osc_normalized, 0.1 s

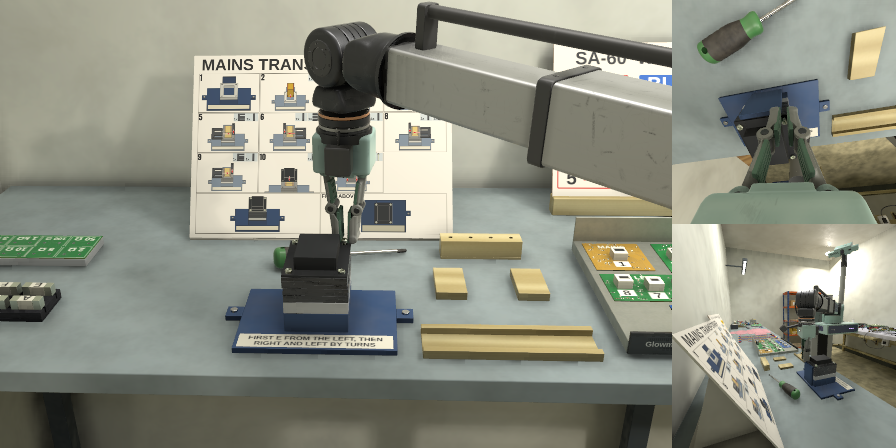R 609 -582 104, 0 0 -100, -99 15 0, 8. Base. Camera 566 285 505, 6 -91 -41, -100 -6 -2

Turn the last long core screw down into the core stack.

[-0.014, 0.011, 0.000, 0.001, 0.000, -0.354, 1.00, 0.000, 0.000, 0.000]
